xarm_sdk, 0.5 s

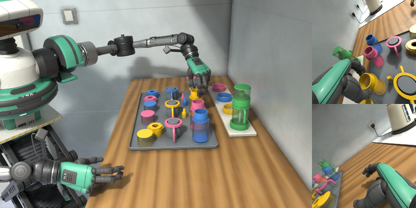R 546 29 52, -2 94 -34, 100 3 0, 74, tips 15 2 124, 24 91 125, 6 91 125, -10 40 66, -21 39 60. L 508 527 113, 1 0 -100, -93 38 -1, 40, tips 15 -20 124, 24 -75 125, 6 -75 125, -10 -40 65, -21 -40 59. Base. Camera 1083 -321 516, -63 66 -41, 74 67 -5
right.set_servo_cartesian([546.3, 28.6, 51.8, 179.4, -70.2, 92.0])
right.set_gripper_position(656)
right.move_thumb(15.0, 2.1, 124.4)
right.move_index(23.6, 91.4, 125.3)
right.move_middle(6.1, 91.0, 125.4)
right.move_ring(-9.7, 40.2, 66.1)
right.move_little(-20.9, 39.3, 59.7)
left.set_servo_cartesian([508.4, 527.4, 113.3, -179.7, 0.2, -112.1])
left.set_gripper_position(356)
left.move_thumb(15.2, -19.8, 124.4)
left.move_index(23.7, -75.2, 125.3)
left.move_middle(6.4, -74.7, 125.1)
left.move_ring(-9.6, -40.3, 65.0)
left.move_little(-21.0, -39.6, 58.8)
base.move(0.0, 0.0, 0.0)

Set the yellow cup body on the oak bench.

right.set_gripper_position(653)
right.move_thumb(15.1, 2.2, 124.1)
right.move_index(23.7, 90.8, 125.2)
right.move_middle(6.0, 91.2, 125.4)
right.move_ring(-9.8, 40.2, 65.3)
right.move_little(-20.6, 39.3, 59.8)
left.set_servo_cartesian([508.8, 518.6, 168.9, -179.7, 0.2, -112.1])
left.set_gripper_position(204)
left.move_thumb(16.2, -38.9, 120.4)
left.move_index(22.6, -63.1, 123.5)
left.move_middle(6.3, -64.4, 122.9)
left.move_ring(-9.5, -40.2, 59.2)
left.move_little(-20.8, -39.6, 55.0)
